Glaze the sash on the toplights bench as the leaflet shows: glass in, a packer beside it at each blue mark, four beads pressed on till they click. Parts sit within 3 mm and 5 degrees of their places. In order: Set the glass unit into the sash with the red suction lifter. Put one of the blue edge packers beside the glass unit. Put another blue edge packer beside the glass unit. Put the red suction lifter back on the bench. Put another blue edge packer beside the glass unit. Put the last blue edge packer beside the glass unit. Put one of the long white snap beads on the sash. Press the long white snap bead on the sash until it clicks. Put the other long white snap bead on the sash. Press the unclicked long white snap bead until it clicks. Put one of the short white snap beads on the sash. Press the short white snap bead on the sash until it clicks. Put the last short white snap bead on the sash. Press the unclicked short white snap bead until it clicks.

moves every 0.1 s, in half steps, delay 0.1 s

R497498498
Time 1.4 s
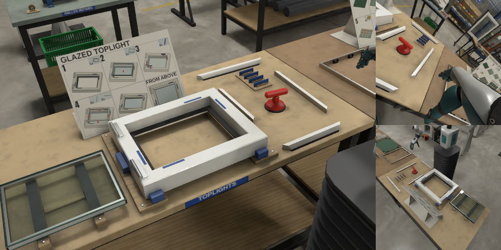C538 R648658510500600500461500592096t515488623i521606624m504606625r487607622l472604602e702550461

B499501505
B498503516
B496505533
B494507548
B493509561
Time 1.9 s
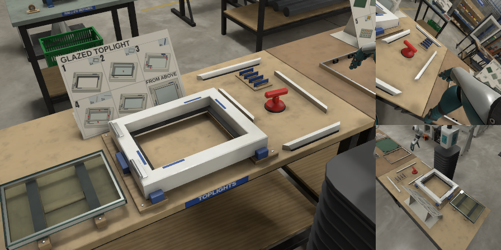C538 R640658509500600500455500589096t515488623i521606624m504606625r487607622l472604602e699550463

B492510569
B491511573
B491511571
B491510566
B492509557
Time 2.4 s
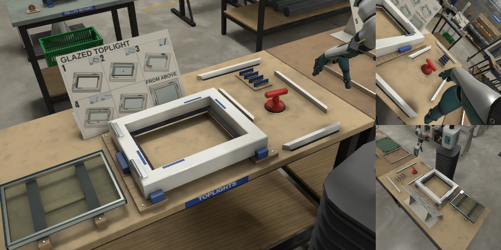C538 R609658503500600500435500576096t515488623i521606624m504606625r487607622l472604602e678550473

B494507544
B497504528
hold
hold
hold
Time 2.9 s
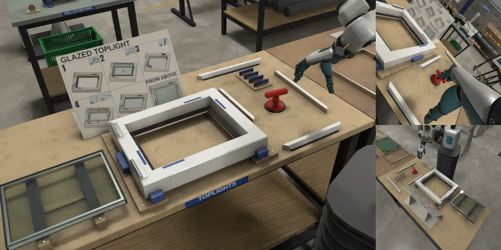C538 R596658497500600500426500568096t515488623i521606624m504606625r487607622l472604602e666551476

hold
hold
hold
hold
hold
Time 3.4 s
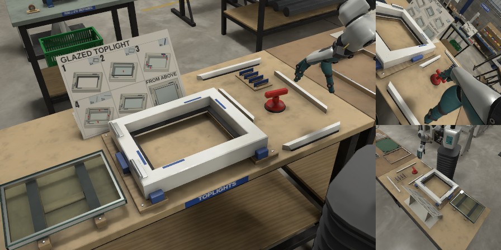C538 R596658497500600500427500568096t515488623i521606624m504606625r487607622l472604602e666550476

hold
R498498496
R495498494496504502500
R494498491495506504500
R492500490491510506500
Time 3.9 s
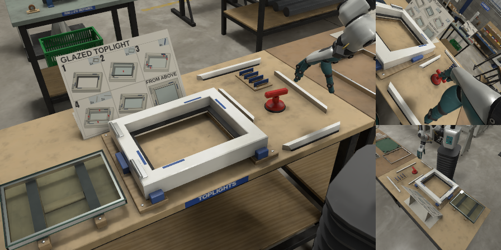C538 R596658497499600498428501569096t515488623i521606624m504606625r487607622l472604602e666550476

R490500486487514508500
R488500486483518510500
R484500484481522513500
R484500481478526514500
R482498480474528516500
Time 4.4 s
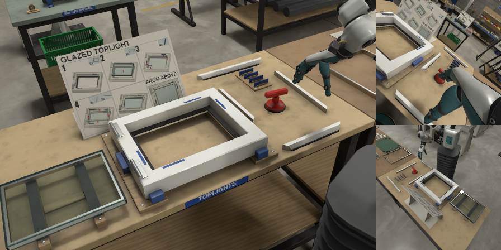C538 R593658494489598486438504578096t515488623i521606624m504606625r487607622l472604602e666551477

R478496480471532517500
R478496480467536519500
R475494480465540519500
R472492481461544521500
R471492482458546522500
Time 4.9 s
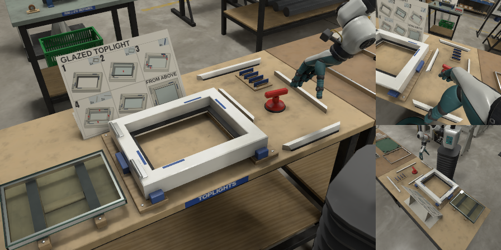C538 R587657489467589467462520590096t515488623i521606624m504606625r487607622l472604602e666553478

R471490485457550524500
R470488487454554524500
R470484491450556523500
R470484494448558522500
R471484499445560523500
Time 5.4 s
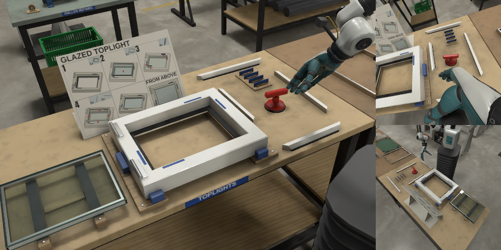C538 R579654486435563459496552585096t515488623i521606624m504606625r487607622l472604602e666555481

R471484504444562524500
R470484508441566525500
R475484512440568524500
R477486516436568521500
R481488521435570523500
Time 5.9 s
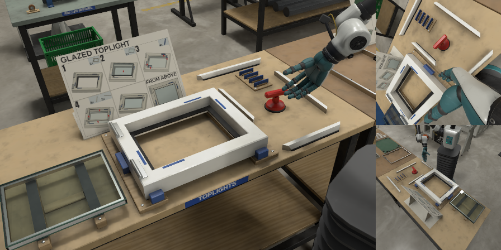C538 R571649490407531480520587545096t515488623i521606624m504606625r487607622l472604602e666558484

R483490525432572524500
R486492527431574525500
R489494529430574524500
R493496531428572523500
R496500531428572523500
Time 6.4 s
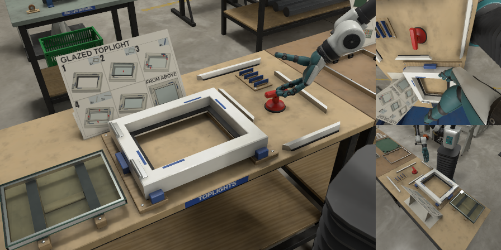C538 R567647499405514529507597478096t515488623i521606624m504606625r487607622l472604602e667562486

R500502532427574525500
R501506530427574525500
R501508530427572525500
R504510529430570524500e514526512
R505510528430570524500e512522511
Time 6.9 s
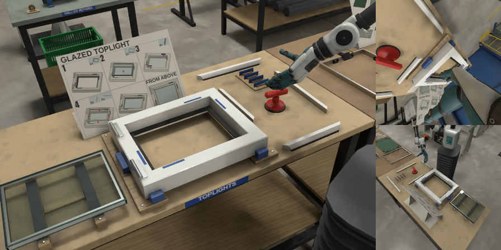C538 R569649509433529569460564434096t515488623i521606624m504606625r487607622l472604602e669567490

R506512526430570527500e510522510
R504512525430568527500e511522512
R506512526433566526500e510522510
R506514523436566526500
R507512522437564527500
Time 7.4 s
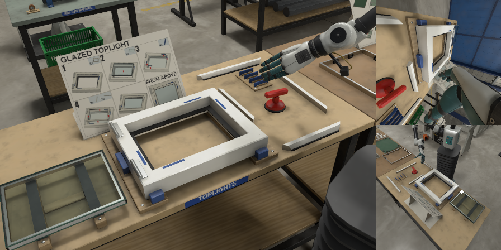C538 R572654516466562571415512449096t515488623i521606624m504606625r487607622l472604602e670572492

R507512522440562527500
R507510525445560527500
R507510522447558527500
R507510522450556526500
R507510522451554525500
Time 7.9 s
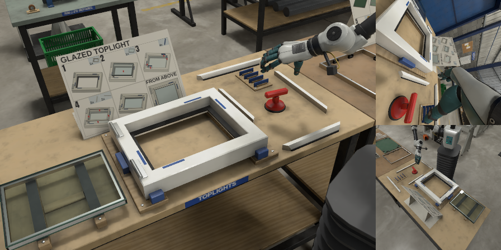C538 R574659521481586547403477502096t515488623i521606624m504606625r487607622l472604602e672576494

R507510522456552525500
R508508520458550525500
R510506521462548523500
R510506521466544520500
R509506518469540520500
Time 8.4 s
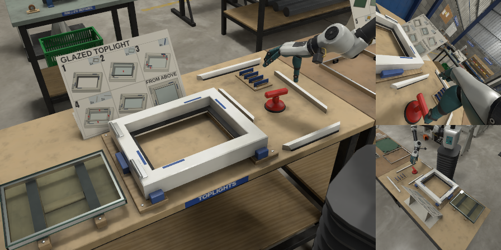C538 R576662526477595522420468552096t515488623i521606624m504606625r487607622l472604602e673579495

R507506517473536518500
R509506516476534517500
R507504515478530514500
R508504513481526513500
R508502510485522511500
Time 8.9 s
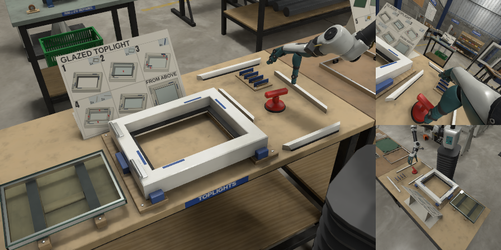C538 R578664531467594509444473579096t515488623i521606624m504606625r487607622l472604602e673581495

R506502509489520509500
R504500505491514506500
R502500504492510504500
R502498501496506502500
hold
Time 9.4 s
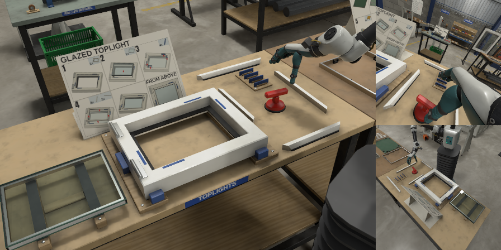C538 R579665533462592505457478587096t515488623i521606624m504606625r487607622l472604602e674582496

hold
R500498497500500500500
hold
R500502497t500509501i500491501m500491500r500491500l500493504
R500510497t500512501i500488501m500488500r500488500l500491505
R500520497t500512501i500486501m500488500r500488500l501491504
R500524497t500512500i500489500m500488500r500488500l501490504
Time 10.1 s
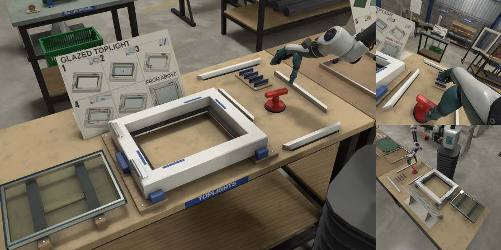C538 R579666533462592505458478588088t515495624i521597626m504599625r488599622l472599605e673582496

R500526497t500513500i500488500m500488500r500488500l500492503
R500526497t500512500i500490500m500488500r500488500l500490502
R500526497t500509500i500497500m500498500r500494500l500494501
R501526496t500501500i500498500m500498500l500499500
R501520496t500510499i500494499m500496499r500499500l500498499
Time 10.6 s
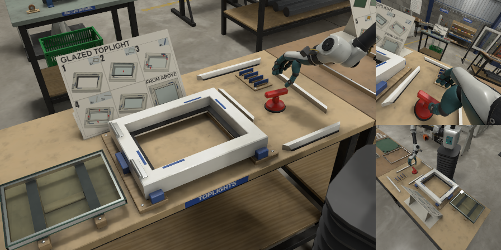C538 R579673533462592505458478588055t515512624i521582626m504583625r488582622l473584610e669583498

R500510497t500499500i500498500m500498500l500499500
Rt501512499i500494500m500497500l500498500
Rt500496500i500502500m500500501
Rm500499500
hold
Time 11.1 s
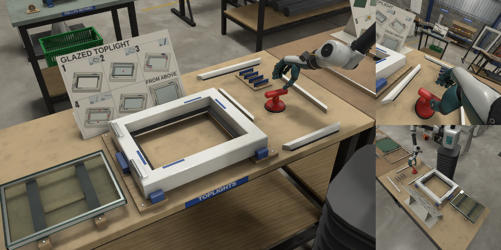C538 R579676533462592505458478588044t516520624i521577625m504580625r488581622l472583610e666584499

hold
R501496496
R499492494
hold
hold
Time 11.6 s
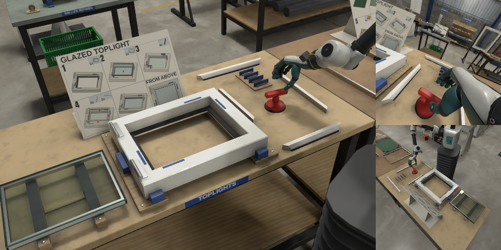C538 R579676533462592505458478588052t515514624i521580625m504580625r488581622l472583610e667584499

hold
R495502497505502493500
R492510494507504486500t500505500i500495500m500495500r500495500l500496500
R486526493510506478500
R485538494512506476500m500495500r500495500
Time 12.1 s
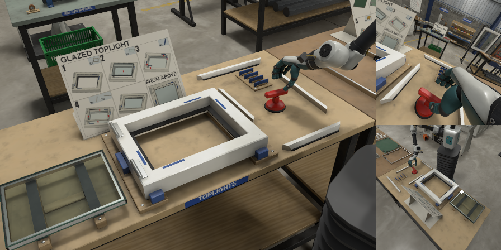C538 R579677532466594507458478588050t515514624i521579625m504579625r488581622l472583610e662582499

R485548497509504484500t500504500i500498500m500499500r500497500l500496500
R488552499t501516497i500492499m500496499r500494500l500493500
R494546501501500498500t500503500i500496500m500495500l500496500
R497534500t500502500i500496500r500495500l500496500
R498516499t499499502i500497501m500496501r500495500l500496500
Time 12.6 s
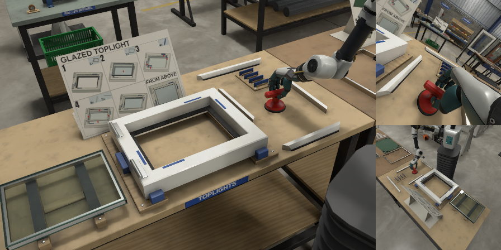C538 R576689533477596513458478588029t516528623i521570625m504572625r488572622l472574610e644583500

Rm500496500r500495500
Ri500496500m500495500r500495500l500495500
Rt500505500i500494500m500495500r500495500l500495500
Rt500506500i500499500m500495500r500495500l500495500
Rm500495500r500495500l500494500
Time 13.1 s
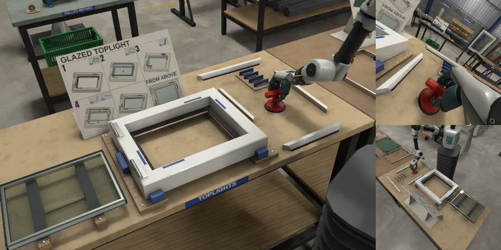C538 R576691533477596513458478588024t515527625i521567626m504565625r488565622l472568610e642585500

Rt500500499m500495500r500495500l500494500
Rt501511497i500492498m500497499
Rt503527489i499484495m500493496r500496499
Rt505541480i499477492m500490495r500494498
Rt506543478i499477491m501489495r501494497
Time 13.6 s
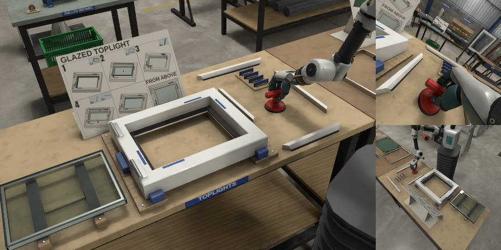C538 R576692533477596513457478588018t515530624i521564625m504562625r488559622l472561610e642585500

Rt505541479i499476491m501488495r501494498
Ri499475490l501499500
Ri500475490
hold
Rt503539479i502474490r500499499
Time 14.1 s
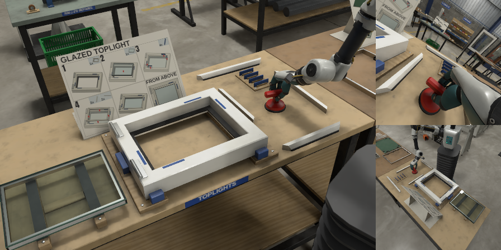C538 R576692533477596513457478588016t517533624i518565625m504562625r488556621l473560610e642585500

hold
R500492497
R500482497t502539479i499475490r500495498
R500466497
R502450497
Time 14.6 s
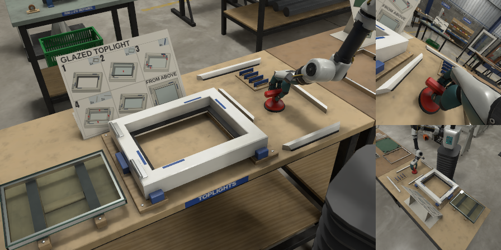C538 R576691533477596513457478588016t517533624i520565626m504562625r488557621l473560610e642584500

R502434497t502539479r501498499
R502424497
R508418499500498503500
R517416500501496506500
R527420497500496507500t501539479r500497499
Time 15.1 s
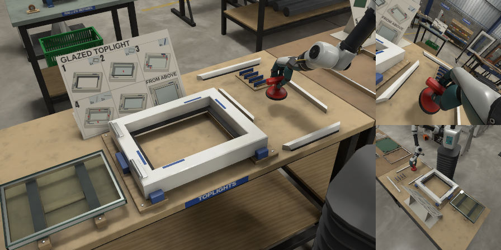C538 R576675533476596513457477588016t517533624i519565625m504562625r488557621l473560610e653577497

R533428494500494510500
R537440492502494511500
R538458490502494511500
R538472490500494510500
R538486487501494508500
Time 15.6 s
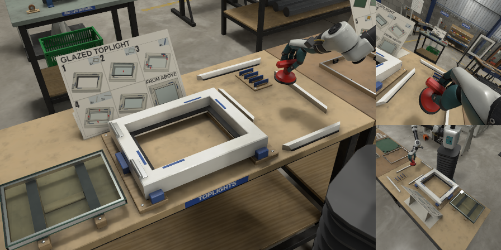C538 R584660532468594513456473585016t516533624i519565625m504562625r488557621l473560610e682585494

R537492492501496508500
R533494494501496506500t500539479i501474489
R522496496499496504500
R511498495499496502500
R502498504497498500500e485652473
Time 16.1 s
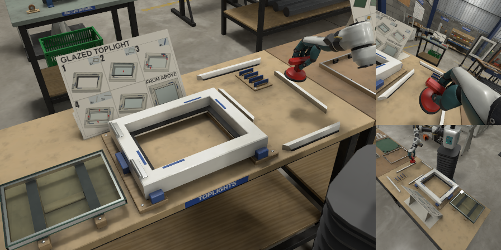C538 R593658531461592511454470584016t515533624i519564625m504562625r487557621l473560610e702620486

R492498509497498498500
R479500510497496498500
R467502509498496496500
R463500511499500494500
R459500510499504492500
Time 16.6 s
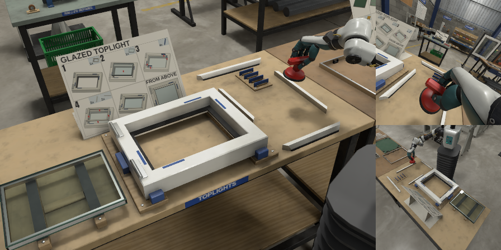C538 R591658533462592508452473583016t514533624i519564625m504562625r487557621l473560610e687659480

R457498509500508490500
R457498506501512488500
R459498506502520490500
R463500508502528490500
R464500509502534490500
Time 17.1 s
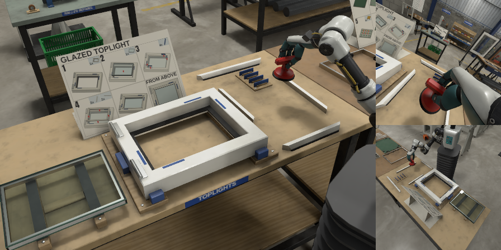C538 R581659535470595510456477587016t514533624i519564625m504562625r487557621l473560610e648677473

R468498507502538490500
R474498509501538491500
R483500515501540496500
R490500522501540498500
R493500524500538500500
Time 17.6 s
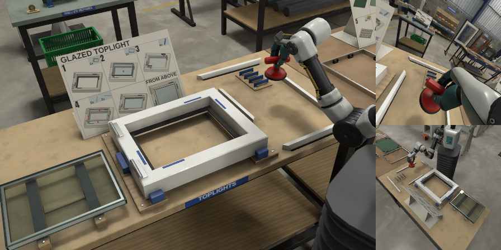C538 R574660538480597517482480596016t514533624i519564625m504562625r487557621l473560610e618677463

R493498524500536500500
R492500521500534500500
R492498521500534500500
R492498521498534499500
R491496523498534499500
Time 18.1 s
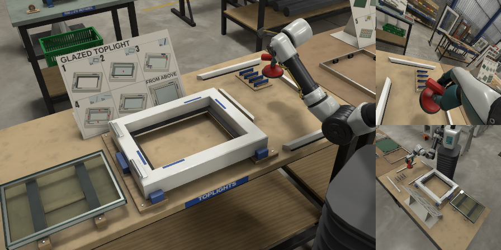C538 R572661545486597521512480597016t514533624i519564625m504562625r487557621l473560610e609672462

R491498523499534502500
R492500521499534502500
R492500521500534500500
R492498521500534500500
R492496521499534502500
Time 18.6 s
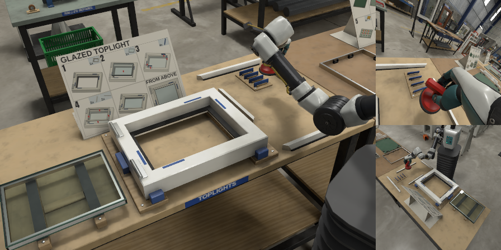C538 R570661551492597523540482590016t514533624i519564625m504562625r487557621l473560610e603665465

R492496521497534500500
R491498523497534500500
R491500523497534500500
R493498524500534500500
R494496520500532500500
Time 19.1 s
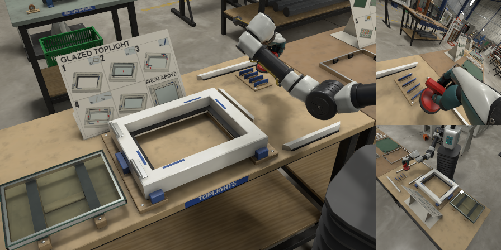C538 R568662558499598522564484575016t514533624i519564625m504562625r487557621l473560610e597654471

R493496517500528500500
R495496514499522502500
R497496508499514502500
R500496503500508500500
hold
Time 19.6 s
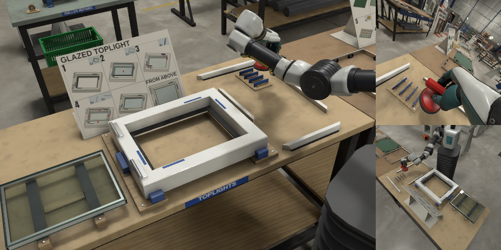C538 R567663563503598521579485559016t514533624i519564625m504562625r487557621l473560610e593640476

hold
R501494496t502539480i501475490m500487494
hold
Ri499477491l500499499
Ri496485494m501488495l500498499 B502505506
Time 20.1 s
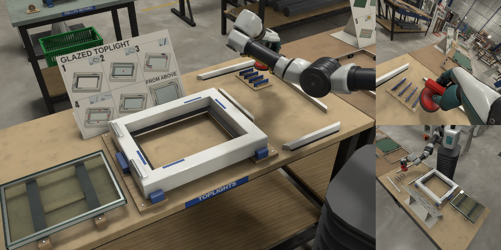C538 R567663563504598521580484558015t514532624i525561625m503562624r487557621l473561610e593639476

Rt504541479l500497499 B505514515
R495494494500500500500t505540479i498483493r500498499 B509524526
B512533537
B515543548
B517551555
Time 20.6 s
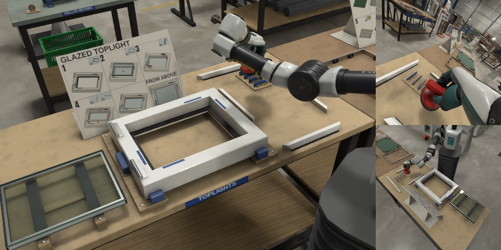C538 R547663555502598521576485563015t512532624i521561625m503562624r487556621l472559609e578639469

B519558563
Rt506540479i499482492l501499500 B520563569
B521566573
B521567573
B521568575
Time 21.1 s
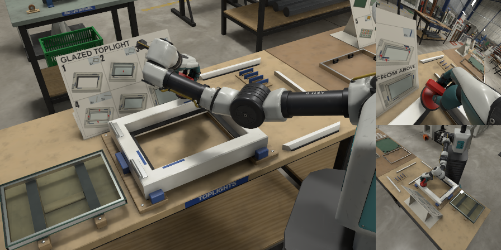C538 R484663516497598521560485579015t513532624i522561624m503562624r487556621l472559609e534639440

B521567573
B520563569
R506496499 B519558564
B517552557
Rt507540479m501488496 B515545549
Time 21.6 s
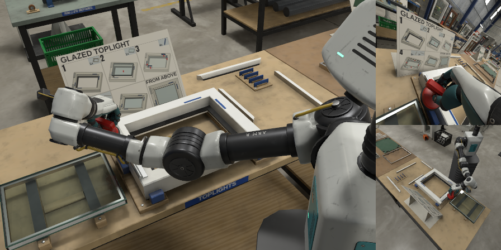C538 R426663457492598520538484591014t513532624i522561624m503562624r487556621l472559609e494639397

B512536539
B509527530
B506516519
hold
hold
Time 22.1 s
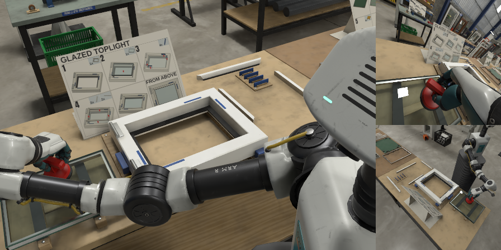C538 R403662421490598519525484595015t514533624i522561624m503562624r487556621l473559609e478639371

hold
hold
hold
hold
hold
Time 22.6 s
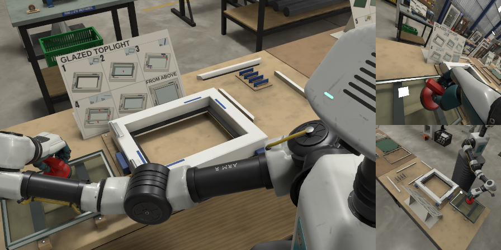C538 R403663423489598518525485596015t514533624i522561624m503562624r487556621l473559609e478639371

hold
hold
hold
hold
R502510501494500501500
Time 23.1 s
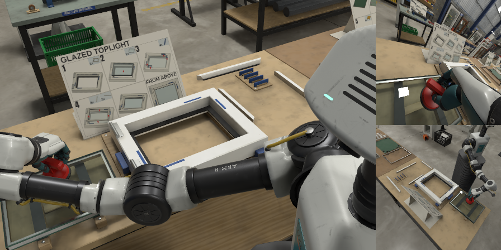C538 R403663422489598518525485596015t514533624i522561624m503562624r487556621l473559609e478639371

R498528506486500502500
R497548515478502504500
R495558518473502503500
R496556512479502502500
R499546504488500504500
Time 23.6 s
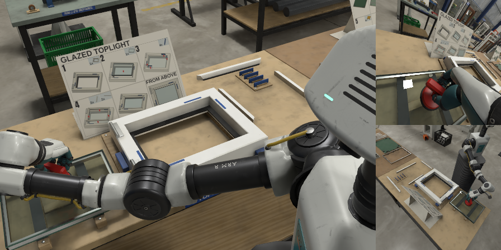C538 R402672424488599506526498596014t514533624i522561624m503562624r487556621l473559609e478638375

R502534497496500502500
R504524498
R504518498
R504518498t507539479i498481492
R504518498
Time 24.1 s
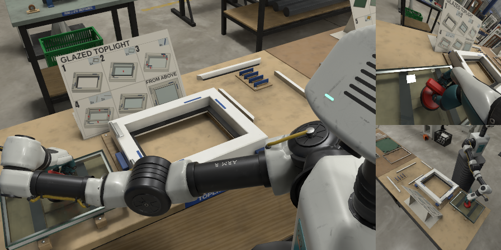C538 R401680425486599501527503596014t514533624i522561624m503562624r487556621l473559609e478638376

hold
R504518498
hold
hold
R506506499
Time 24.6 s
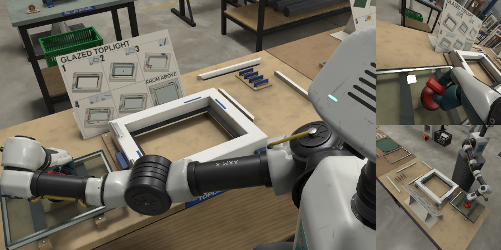C538 R401680425486599501526503596014t514533624i520561624m503563624r487555620l473559609e478637376

R506494499
R506482499
R506468499
R506444499
R506418499
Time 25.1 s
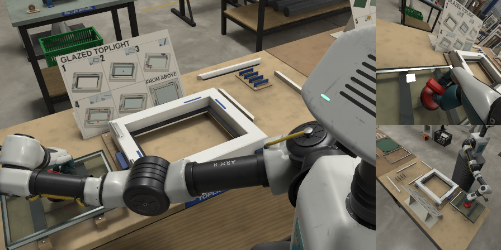C538 R401679425488599499526504596014t514534624i520562625m503563625r487556621l473559609e478638376

R505398496t507539478i500479491
R507390493
R506396495
R504402498
R506424499
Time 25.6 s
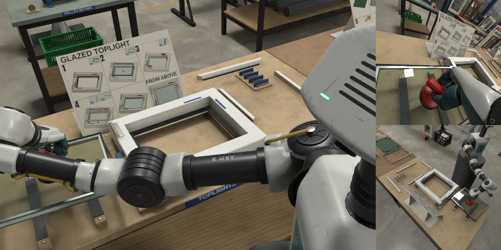C538 R401659425486599500527503596014t516534624i522562625m504563625r487556621l473558609e476632376

R505436496m501488495r501497499l500501500
R507458497
R506474495
hold
hold
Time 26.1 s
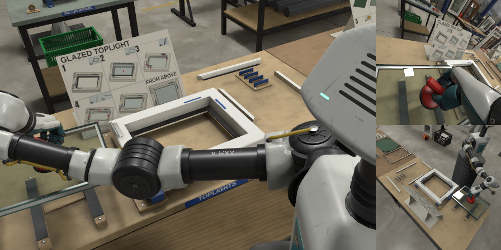C538 R401651425487599500527503596014t516534624i522562625m504563625r488556621l473559609e475625376

hold
hold
hold
R511484495
hold
